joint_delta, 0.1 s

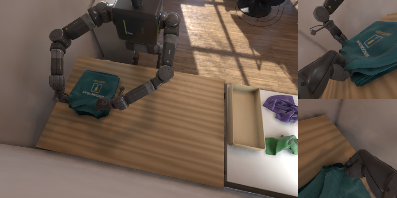R joints 80 45 -81 71 -118 87 -83, 581 -359 113, -6 30 -95, 35 -89 -30, 0, tips 16 40 125, 21 53 126, 1 51 126, -13 47 121, -28 49 109. L joints 73 8 -78 55 113 -48 -61, 560 -114 111, 7 -31 -95, -5 95 -31, 2, tips 15 -34 125, 21 -52 126, 1 -50 127, -12 -48 122, -27 -49 110. Torso joints 311. Base. Camera 840 287 1070, -39 -11 -92, -24 97 -1

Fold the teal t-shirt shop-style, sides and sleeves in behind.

R493487495475500494490500t504539479i497475488m503489494r500500500l500501500 L490486507468506489481498t504459480i498524489m504512493r500501500l500500500 B500500500
